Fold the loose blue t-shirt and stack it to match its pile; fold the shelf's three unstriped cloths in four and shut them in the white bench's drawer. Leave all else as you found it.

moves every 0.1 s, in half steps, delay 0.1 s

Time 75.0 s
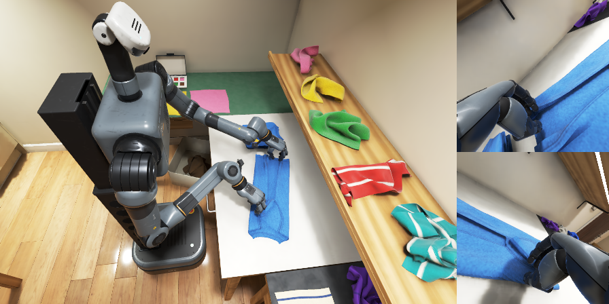C551 R534715358514599492587484453018t517529624i525564625m506564625r486564621e437690317 L567716424514599496404515522019t517471624i525436625m506435624r486436621e455679468

R495466493503482506500e490500497 L479466487501508506500
R497464494501484504500 L479464487501508506500
R497464492501486504500 L481464488501506504500
R497466490501490504500 L484468486501504504500
R499472492502492502500 L485474488501504504500
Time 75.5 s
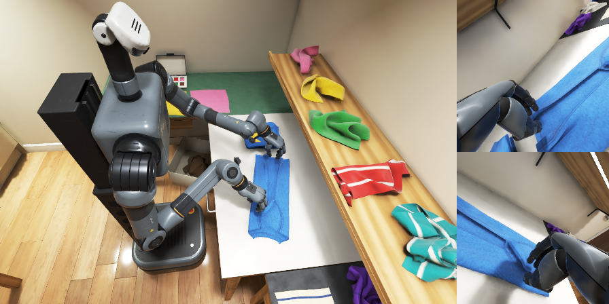C551 R533706356510599496594490467018t517529624i525564625m506564625r486564621e437690315 L561707421510599497405510528019t517471624i525436625m506435624r486436621e456678470

R500484496 L493484493
R500494498500498500500 L498496500
L500500500
hold
R502500500t500498500i500502500m500502500r500502500 Lt500502500i500498500m500498500r500498500
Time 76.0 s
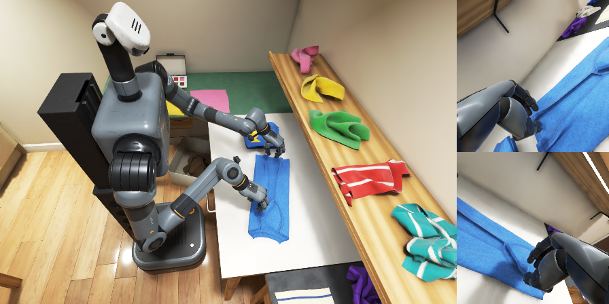C551 R533703355509600497595491470018t517529624i525564625m506564625r486564621e437690315 L560704419508600497405508530019t517471624i525436625m506435624r486436621e456677471

R510500503500494500500 L496500501500498500500
R519500506500490498500 L493500505500496502500m500499500
R527500509500488496500 L491502509500494502500
R529502512500484498500 L489502509500492502500
R529502512500484498500 L489502509500492502500
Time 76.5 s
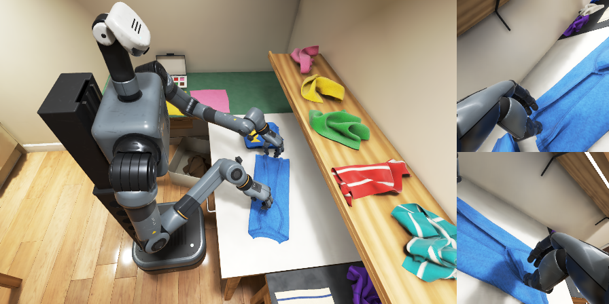C551 R539703357510599498597489479022t517527624i525566625m506566625r486566621e441690314 L558704421507600497404507526022t517473624i525434625m506434624r486434621e454678471

R531498514500484496500 L489500509500494502500
R532500516500482496500 L489502509502492502500
R534502518501480494500 L487502508502492502500
R536502519501478494500 L487502508500492502500
R536502521500478496500 L489502511500490502500
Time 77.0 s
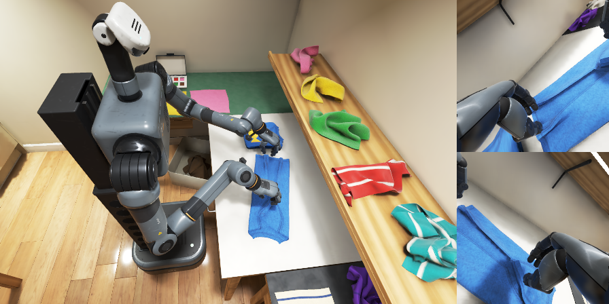C551 R548703362514599501599486497022t517527624i525566625m506566625r486566621e448689312 L555705423505600498402506518022t517473624i525434625m506434624r486434621e451679471

R535502525500478496500 L489504511502490502500
R535502527501478494500e532492486 L487506508502490502500
R535502529501476494500 L489506509500490502500
R534502531503476494500 L489504509500490504500
R534504531503476494500 L489504509501488504500
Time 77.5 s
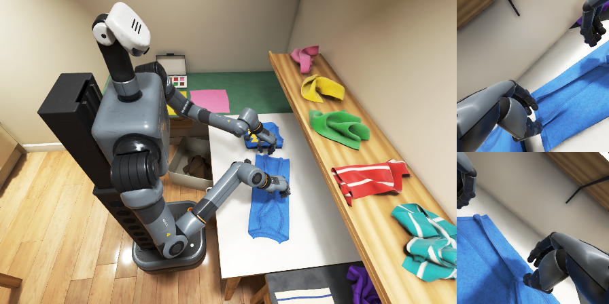C551 R558704370518598505596481519022t517527624i525566625m506566625r486566621e458687310 L551706426503600499400503509022t517473624i525434625m506434624r486434621e448681470

R532504532501474494500 L491506509502488502500
R532504534501474494500 L493506507500488502500
R530504536501474494500 L493506505500490502500
R528504538500476496500 L495506505502490502500
R527504540500478498500 L496506503502490502500
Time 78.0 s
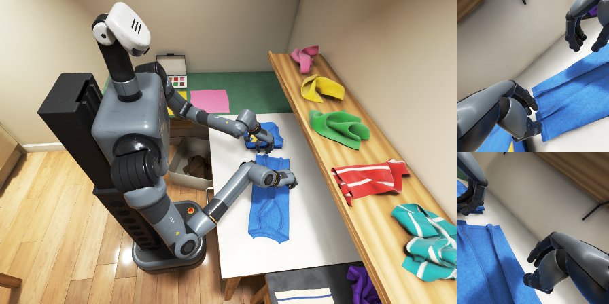C551 R567706380521597509588477541022t517527624i525566625m506566625r486566621e468683309 L549708428501600500400501498022t517473624i525434625m506434624r486434621e447682469

R528506548500480502500 L498506504500494502500
R528508554498484504500 L498508504500496502500
R525508562498488504500 L497510506500496500500
R522510567495488505500 L497510506500496500500
R521512571495488505500 L498508504
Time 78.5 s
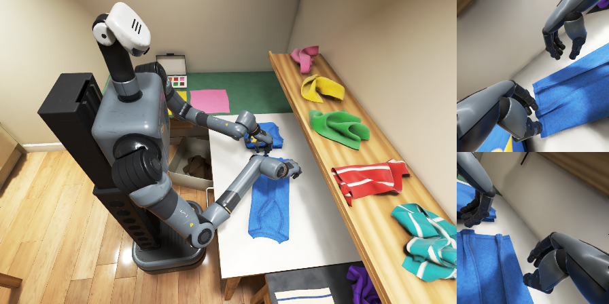C551 R574708396516598510582482555022t517527624i525566625m506566625r486566621e481679318 L548710429500600500400500493022t517473624i525434625m506434624r486434621e446683468

R521514573497488506500 L498510502500498500500
R518514569498488504500 L498512502500496500500
R516512565498486504500 L498510502500496500500
R513512558498488504500 L498510502500496500500
R512514550498488504500e534468533 L498512502
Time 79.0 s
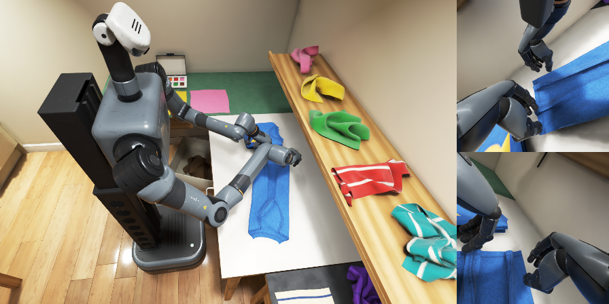C551 R578712414510599508575488565022t517527624i525566625m506566625r486566621e491672332 L548713430500600500401500489022t517473624i525434625m506434624r486434621e444684467

R509514539498488504500e538464519 L500512500500498500500
R508514529498490504500e534464514 L500512500500496500500
R505514521498492504500e525472513 L500512498
R504512513498494504500e519478512 L500510500
R503512510496496503500 L500510500
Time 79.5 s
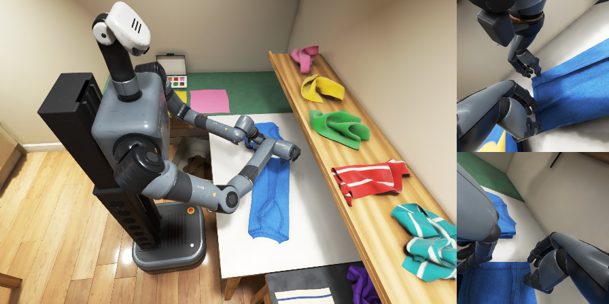C551 R580716422505600505569493572022t517527624i525566625m506566625r486566621e499664337 L548716430500600500401500487022t517473624i525434625m506434624r486434621e444684467

R503512508496498503500 L500512500
R501514508498498504500 L500512500
R501514506498498504500 L498512500
R501512504498498504500 L498512500
R501510504498498504500 L500510500
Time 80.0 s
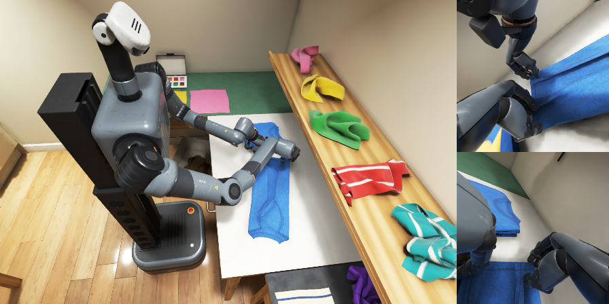C551 R581720423502600502568498573022t517527624i525566625m506566625r486566621e501661342 L548720430500600500401500487022t517473624i525434625m506434624r486434621e443684466

R500510504 L500510500
R500508502498500502500 L500510500
R500504500
hold
R500500500
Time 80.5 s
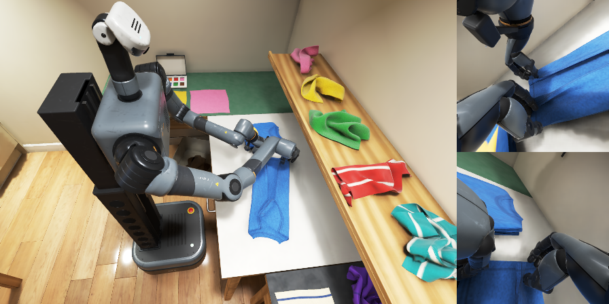C551 R581722424500600500568500573022t517527624i525566625m506566625r486566621e501660345 L548721430500600500401500487022t517473624i525434625m506434624r486434621e443684466

hold
R500500500
R500504500 L500506502
R500508500 L500512502
R500510500 L498512502
R500508500 L498510502
R500508500 Lm500499501
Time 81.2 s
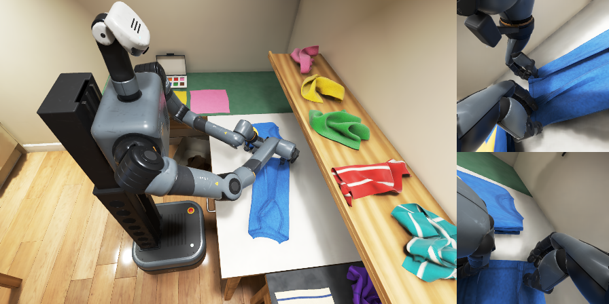C551 R581723424500600500568500573022t517527624i525566625m506566625r486566621e501660345 L548723430501600500401501487022t517473624i525434625m506434624r486434621e442684466

hold
Ri500501500
R502508500 Li500499500
hold
Rt500501500
hold
Ri500500499 Lm500499501
Rt500503500i500497500m500498500r500497500 Lt500497500i500502500m500502501r500503500
R498510498t500505500i500495500m500495500r500495500 L502508502t500495500i500504500m500504500r500505500
R499508496i500496500 L504508502m500505500r500505500
